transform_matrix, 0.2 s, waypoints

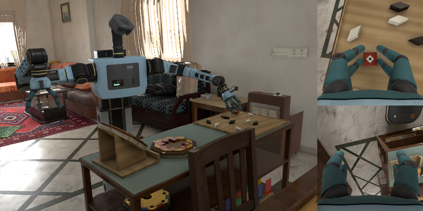R 337 -463 1061, 0 0 -100, 0 100 0, 112, tips 19 -66 131, 19 66 131, -19 66 131, -19 -66 131. L 321 672 873, 57 21 -80, 35 -94 0, 24, tips 19 21 131, 19 -19 130, -19 -25 131, -19 25 132. Base. Camera 1638 -563 1342, -86 44 -24, 46 88 -4
right matrix: -1.000 0.000 -0.002 0.337 0.000 1.000 -0.001 -0.463 0.002 -0.001 -1.000 1.061; gripper: 0.112; thumb: 0.019 -0.066 0.131; index: 0.019 0.066 0.131; middle: -0.019 0.066 0.131; ring: -0.019 -0.066 0.131
left matrix: 0.746 0.348 0.567 0.321 0.277 -0.938 0.211 0.672 0.605 0.000 -0.796 0.873; gripper: 0.024; thumb: 0.019 0.021 0.131; index: 0.019 -0.019 0.130; middle: -0.019 -0.025 0.131; ring: -0.019 0.025 0.132
base: 0.000 0.000 0.000

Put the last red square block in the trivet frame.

left matrix: 0.747 0.347 0.567 0.321 0.277 -0.938 0.210 0.671 0.604 0.000 -0.797 0.881; gripper: 0.030; thumb: 0.019 0.023 0.131; index: 0.019 -0.023 0.131; middle: -0.019 -0.024 0.131; ring: -0.019 0.023 0.132
